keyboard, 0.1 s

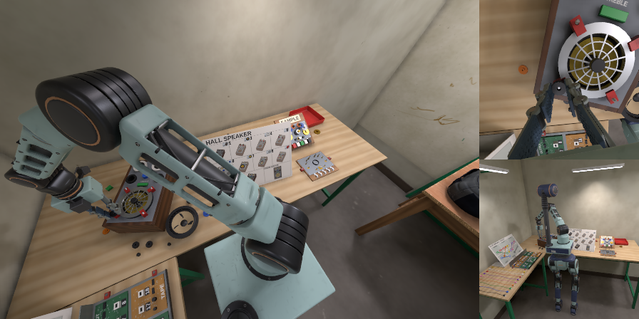R -483 595 213, 0 100 0, 85 0 53, 23. Base. Head -24 52. Camera 1548, 0 79 61, 100 0 0

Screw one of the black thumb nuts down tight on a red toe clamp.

> e12 x10
